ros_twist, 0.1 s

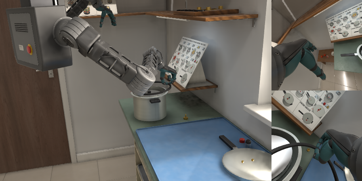R 602 -246 227, 3 -1 -100, 93 -35 3, 0, tips 18 36 106, 19 55 108, 6 44 63, -10 42 56. L 579 264 563, 0 0 -100, -100 0 0, 96, tips 15 12 123, 21 -106 124, 4 -106 125, -13 -107 122. Base. Camera -531 -1239 687, 63 71 -31, 74 -67 -6

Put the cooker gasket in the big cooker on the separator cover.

right_twist: {linear: {x: 0.121, y: 0.213, z: 0.002}, angular: {x: -0.04, y: -0.01, z: 0.49}}
right_gripper: {position: 0.000}
right_thumb: {thumb_x: 0.000, thumb_y: 0.000, thumb_z: 0.000}
right_index: {index_x: 0.000, index_y: 0.000, index_z: 0.000}
right_middle: {middle_x: 0.000, middle_y: 0.000, middle_z: 0.000}
right_ring: {ring_x: 0.000, ring_y: 0.000, ring_z: 0.000}
left_twist: {linear: {x: 0.000, y: 0.000, z: 0.000}, angular: {x: 0.00, y: 0.00, z: 0.00}}
left_gripper: {position: 0.096}
left_thumb: {thumb_x: 0.000, thumb_y: 0.000, thumb_z: 0.000}
left_index: {index_x: 0.000, index_y: 0.000, index_z: 0.000}
left_middle: {middle_x: 0.000, middle_y: 0.000, middle_z: 0.000}
left_ring: {ring_x: 0.000, ring_y: 0.000, ring_z: 0.000}
cmd_vel: {linear: {x: 0.000, y: 0.000}, angular: {z: 0.00}}
